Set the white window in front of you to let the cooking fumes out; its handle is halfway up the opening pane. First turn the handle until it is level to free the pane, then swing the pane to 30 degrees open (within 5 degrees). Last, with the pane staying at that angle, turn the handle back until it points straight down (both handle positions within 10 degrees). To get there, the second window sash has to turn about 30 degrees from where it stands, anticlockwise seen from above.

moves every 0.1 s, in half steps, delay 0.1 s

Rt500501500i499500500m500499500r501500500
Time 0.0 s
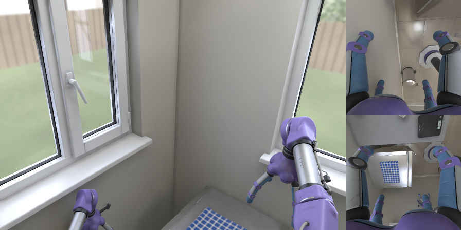C526 R596672430500600500400500494195t500390679i609500679m500609679r391500679 L405800489500600500600500506195t500610679i610500679m500390679r390500679

R496498509505498505500t500512500i488500500m500488500r512500500
R487494524511494512500
R478492546521490520500t500510499i489500499m500489499r511500499
R469492567531486528500t500506499i490500499m500490499r510500499
R463494579536484533500t500505500i489500500m500489500r511500500
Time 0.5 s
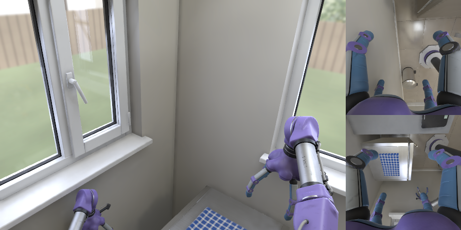C526 R591670440486598513402488486170t500404679i594500679m500594679r406500679 L405800489500600500600500506195t500610679i610500679m500390679r390500679

R462496583539484534500t500506500i488500500m500488500r512500500
R460498583541486535500t500507500i487500500m500487500r513500500
R458498584541488535500t500508500i488500500m500488500r512500500
R458500582543490535500t500508500i488500500m500488500r512500500
R458502582543490535500t500509500i488500500m500488500r512500500
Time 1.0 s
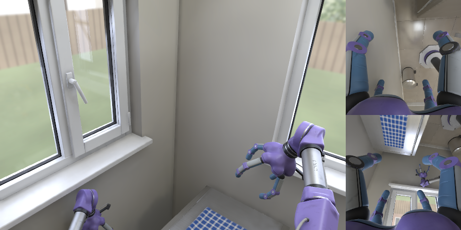C526 R578669465452577543413466463138t500417679i574500679m500574679r426500679 L405800489500600500600500506195t500610679i610500679m500390679r390500679

R458506576546492537500t500509500i488500500m500488500r512500500
R460508573546494537500t500510500i488500500m500488500r512500500
R458508565546496537500t500510500i488500500m500488500r512500500
R456510558546498537500t500512500i488500500m500488500r512500500
R452514548546502537500t500512500i488500500m500488500r512500500
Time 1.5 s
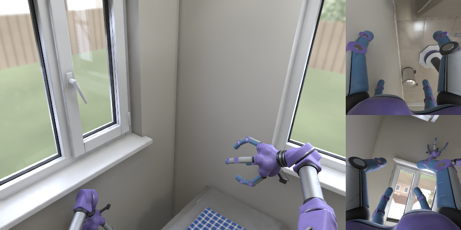C526 R567670481432542560427460445107t500431679i558500679m500558679r442500679 L405800489500600500600500506195t500610679i610500679m500390679r390500679

R450516539546506538500t500512500i489500500m500489500r511500500
R448516531546510538500t500512500i495500500m500495500r505500500
R446516523544514539500t500512500i496500500m500496500r504500500
R450514514537516534500t500501500
R457510508530516530500t500507498i484500496m500484496r516500496
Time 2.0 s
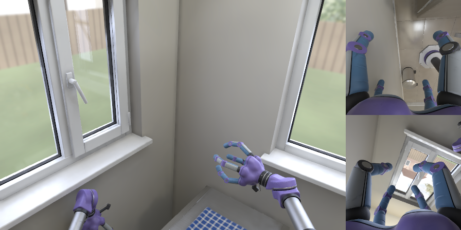C526 R554672489432494573434460436080t500448679i548500679m500548679r452500679 L405800489500600500600500506195t500610679i610500679m500390679r390500679

R461506507525514527500t500505500i499500500m500499500r501500500
R461504507522514526500t500512498i488500496m500488496r512500496
R461502507518516524500t500499501i506500502m500506502r494500502
R459500508516516523500t500499501i506500502m500506502r494500502
R455498509515516521500
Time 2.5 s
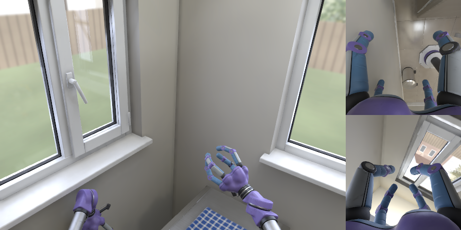C526 R543671492449464578434457438072t500452679i545500679m500545679r455500679 L405800489500600500600500506195t500610679i610500679m500390679r390500679

R449492510511516522500i504500501m500504501r496500501
R445486513509514520500
R442482514507514519500
R442480516504514518500
R438476517502512516500
